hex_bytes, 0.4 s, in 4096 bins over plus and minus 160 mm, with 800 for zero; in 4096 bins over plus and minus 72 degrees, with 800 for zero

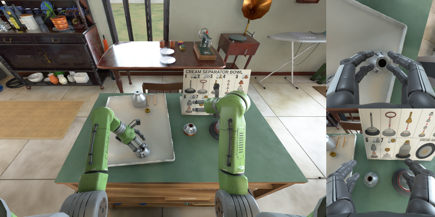R 222 479 486, -2 71 71, 100 -1 4, 110, tips 19 -63 147, 18 63 147, -18 62 147, -18 -63 147. L -111 624 350, 52 86 -1, 34 -21 -92, 30, tips 18 23 146, 18 -23 147, -18 -23 147, -18 23 147. Base. Camera 692, 0 72 70, 100 0 0

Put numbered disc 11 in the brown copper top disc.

5ED597A4E8008008001FD800800800800800800800800800800800800800800800800800800C31800800800800800800800800800800800800800800800
